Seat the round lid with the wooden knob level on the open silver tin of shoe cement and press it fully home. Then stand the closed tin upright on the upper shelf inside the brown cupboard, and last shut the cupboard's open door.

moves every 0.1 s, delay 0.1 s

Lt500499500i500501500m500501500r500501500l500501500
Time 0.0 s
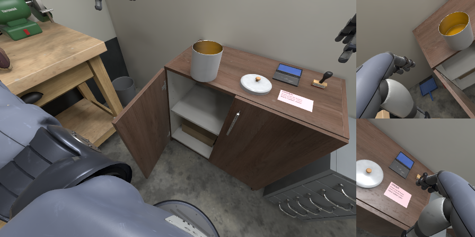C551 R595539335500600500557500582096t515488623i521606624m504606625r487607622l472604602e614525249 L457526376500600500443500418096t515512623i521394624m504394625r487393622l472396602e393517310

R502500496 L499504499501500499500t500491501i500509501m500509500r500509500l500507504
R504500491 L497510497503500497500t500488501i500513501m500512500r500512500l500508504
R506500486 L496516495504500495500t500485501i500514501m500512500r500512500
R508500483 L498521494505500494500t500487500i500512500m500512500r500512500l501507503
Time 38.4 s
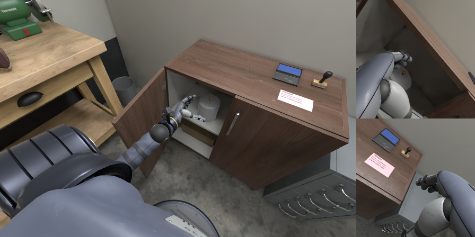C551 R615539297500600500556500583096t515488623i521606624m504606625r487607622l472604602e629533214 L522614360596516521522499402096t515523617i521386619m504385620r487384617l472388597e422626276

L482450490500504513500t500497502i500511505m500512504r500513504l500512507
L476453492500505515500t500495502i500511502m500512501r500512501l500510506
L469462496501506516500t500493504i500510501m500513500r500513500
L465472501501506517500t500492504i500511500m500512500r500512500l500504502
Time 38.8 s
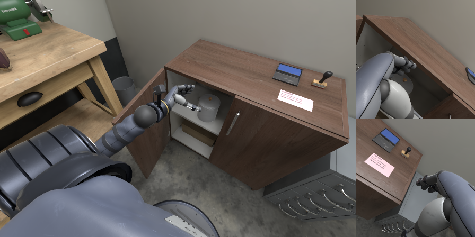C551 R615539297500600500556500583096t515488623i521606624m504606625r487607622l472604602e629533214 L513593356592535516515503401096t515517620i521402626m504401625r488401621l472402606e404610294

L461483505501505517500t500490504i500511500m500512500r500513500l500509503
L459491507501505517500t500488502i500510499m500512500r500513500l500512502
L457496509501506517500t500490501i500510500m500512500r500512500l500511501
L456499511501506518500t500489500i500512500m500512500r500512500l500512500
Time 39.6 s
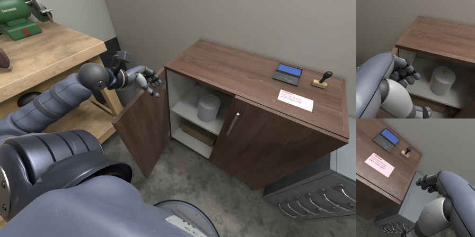C551 R615539297500600500556500583096t515488623i521606624m504606625r487607622l472604602e629533214 L474589363563577504495509401044t515490625i521430626m504432625r488432621l472429609e382581289

L455503512501505518500t500488500i500503500l500502500
L456503511501505518500t500487500e499499497
L458505510501506518500t500492499i500505499m500503499e500503498
L461509508501506518500t500497500i500501500m500500499
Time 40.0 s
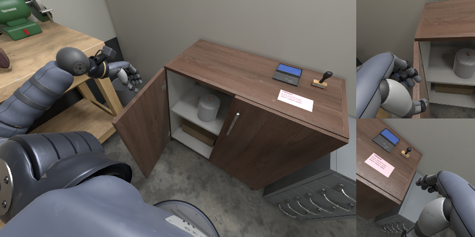C551 R615539297500600500556500583096t515488623i521606624m504606625r487607622l472604602e629533214 L454592368540591500484507402026t515475625i521434626m504434625r488434621l472432609e381581287

L472521501501505518500t500494499i500502500m500501500
L483533493501505517500t500499500i500498500m500499500e502510490
L492540488501505517500t500499500m500499501e503513489
L497540487502505515500
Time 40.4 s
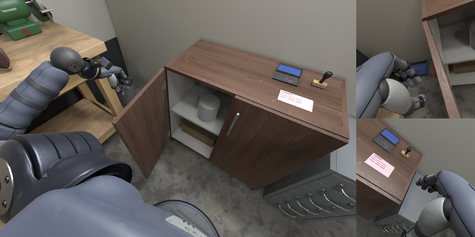C551 R615539297500600500556500583096t515488623i521606624m504606625r487607622l472604602e629533214 L442601368518598499476504403020t515471624i521436625m504435625r488434621l472432609e381582285

L499531489501504511500e501506490
L500519492500502507500e504511495
L500509497500501504500e503509498
L500503499
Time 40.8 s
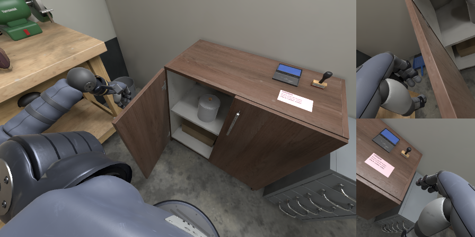C551 R615539297500600500557500583096t515488623i521606624m504606625r487607622l472604602e629533214 L441615363500600500470500405022t515472624i521435625m504434626r488434621l472432609e382587281

L500500500
hold
L501500500
L506500498
L511499496
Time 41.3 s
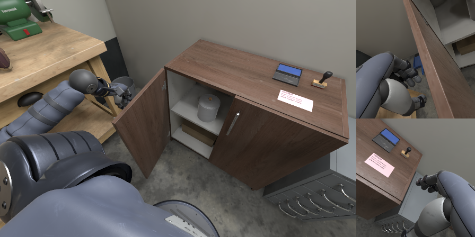C551 R615539297500600500557500583096t515488623i521606624m504606625r487607622l472604602e629533214 L442615363500600500470500405022t515472624i521435625m504434626r488434621l472432609e383587281

L515499495
L517500494
L519500494500501499500
L521499494
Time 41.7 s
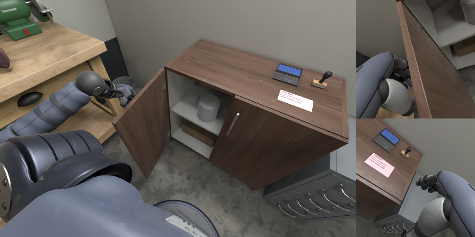C551 R615539297500600500556500583096t515488623i521606624m504606625r487607622l472604602e629533214 L448615361500600500470500405022t514472624i521435625m504434626r488434621l472432609e383587284

L525499495500501500500
L527500496500502500500
L531500498500503500500e502483530
L535499499500503500500e504475538
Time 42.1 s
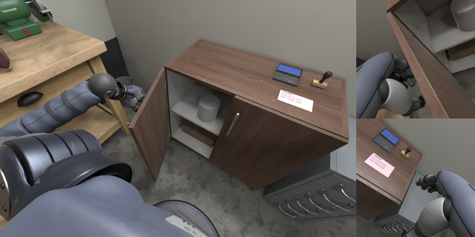C551 R615539297500600500557500583096t515488623i521606624m504606625r487607622l472604602e629533214 L461615358500600500467500406022t515472624i521435625m504434626r488434621l472432609e384582295

L539499500500503500500i501499501e508466546
L541500501500503500500e512451552
L533500502500503500500e514437547
L523499502e518423539
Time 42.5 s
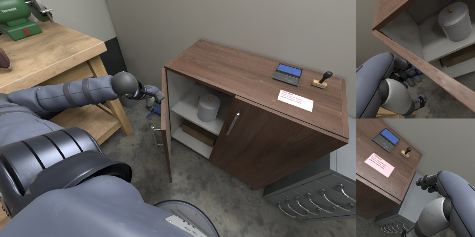C551 R615539296500600500557500582096t515488623i521606624m504606625r487607622l472604602e629533214 L477615359500600500462500407023t515472624i522434626m504434626r488434621l472432609e389560316

L520499501500501499500i499500499e528426533
R500499499 L522500501500502499500e532442528
L530500503500503500500e543452530
L537500504500503500500e551460530
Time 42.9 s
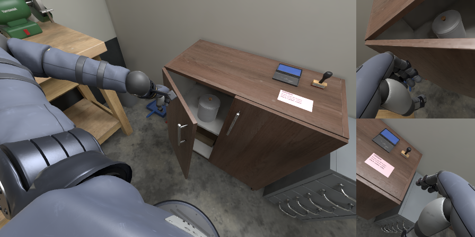C551 R615539296500600500557500583096t515488623i521606624m504606625r487607622l472604602e629533214 L487615360500600500460500408023t515472624i521434625m504434626r488434621l472432609e404533330

L539500504e549472526
R500500500 L536499505500502499500e542483519
L531499506500503499500
L528500506
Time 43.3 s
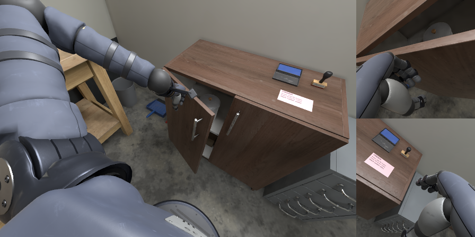C551 R615539296500600500557500582096t515488623i521606624m504606625r487607622l472604602e629533214 L503615362500600500456500410023t515472624i521434625m504434626r488434621l472432609e424523339

L526499507500502500500
L523499507500502500500
L521500507
L520500507500501499500
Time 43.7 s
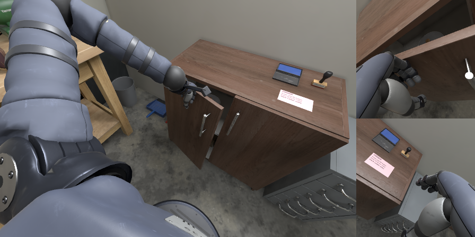C551 R615538296500600500557500583096t515488623i521606624m504606625r487607622l472604602e629533214 L513615365500600500454500411023t515472624i521434625m504434626r488434621l472432609e433521342

L518500507500502500500
L517499507
L516499507e511503504
L514500507500501499500e509506504
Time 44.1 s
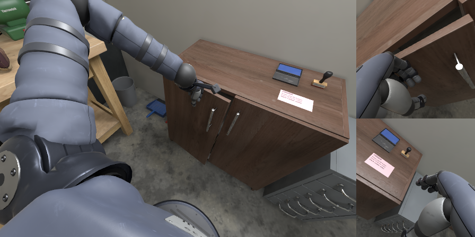C551 R615539296500600500556500583096t515488623i521606624m504606625r487607622l472604602e629533214 L522615368500600500453500412023t515472624i521434625m504434626r488434621l472432609e443521344

L512500506e509503503
L512499506501501500500
L511500505
L509500505500501500500
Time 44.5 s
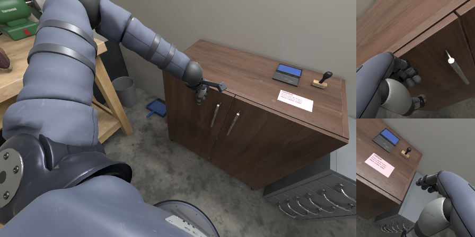C551 R615539296500600500556500583096t515488623i521606624m504606625r487607622l472604602e629533214 L527615370500600500452500413023t515472624i521434625m504434626r488434621l472432609e446522345

hold
L501500501
L500500500
hold
L500499499t500505500i500496500m500495499r500495500l500495500
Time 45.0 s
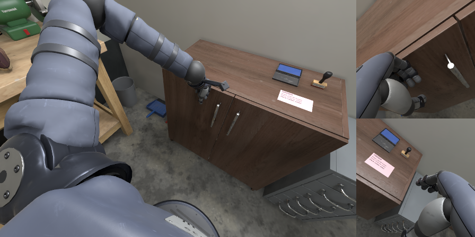C551 R615539296500600500556500583096t515488623i521606624m504606625r487607622l472604602e629533214 L528615371500600500451500413023t515472624i521434625m504434626r488434621l472432609e449522346

L497497495t500513500i500487500m500489499r500489500l500487500
L493494490t500521500i500480500m500480499r500482500l499480500
L487489482t500525500i500476500m500476500r500477500l500481498
L482485475t500522500i500482500m500477500l501485496
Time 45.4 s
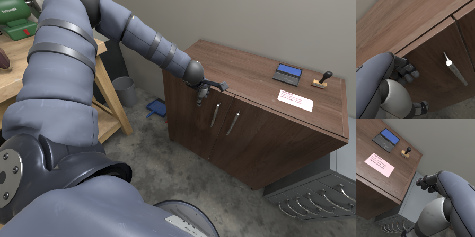C551 R615539296500600500556500583096t515488623i521606624m504606625r487607622l472604602e629533214 L525612367500600500451500413063t515492625i521413625m504415625r487415622l472411609e445520344

L479481469i500489500r500486500l501490496
L477480466i500494500m500493500r500491500
L478481468l499497499
L481483472l499498499
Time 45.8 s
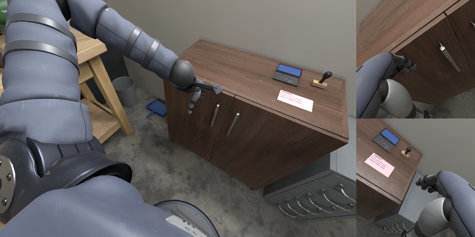C551 R615539296500600500556500583096t515488623i521606624m504606625r487607622l472604602e629533214 L516604353501600501451501413091t515506624i521401625m504400625r487400622l473401605e433516340

L486488479
L491493487
L496497494
L499499498
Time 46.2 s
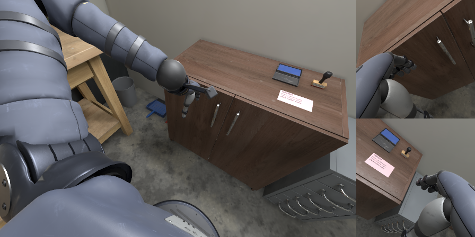C551 R615539296500600500556500583096t515488623i521606624m504606625r487607622l472604602e629533214 L511600347501600500451501413091t515506624i521400625m504400625r487399622l472402606e428514337

hold
hold
hold
hold
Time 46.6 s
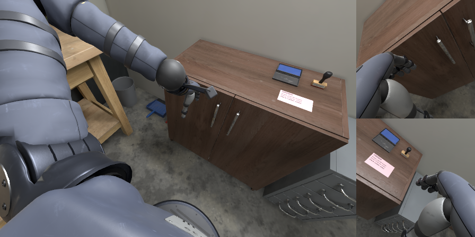C551 R615539296500600500556500583096t515488623i521606624m504606625r487607622l472604602e629533214 L511600347500600500451500413091t515506624i521400625m504400625r487399622l473402606e428514337

hold
hold
hold
hold
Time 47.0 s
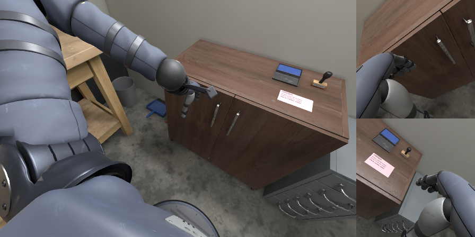C551 R615539296500600500556500583096t515488623i521606624m504606625r487607622l472604602e629533214 L511600347500600500451500413091t515506624i521400625m504400625r487399622l473402606e428514337

done
